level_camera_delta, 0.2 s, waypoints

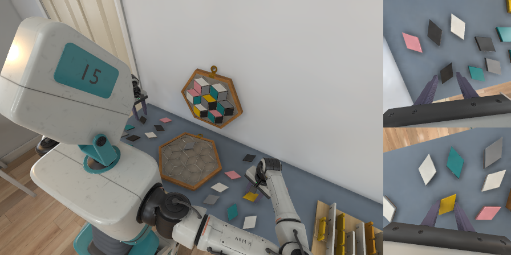R 287 820 345, 0 100 0, -59 0 81, 43. L -329 789 867, 0 100 0, -64 0 -77, 58. Base. Camera 834, 0 72 69, 100 0 0

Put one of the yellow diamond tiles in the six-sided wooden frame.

R482454507500509500490 L500500500500502500500 B500500500
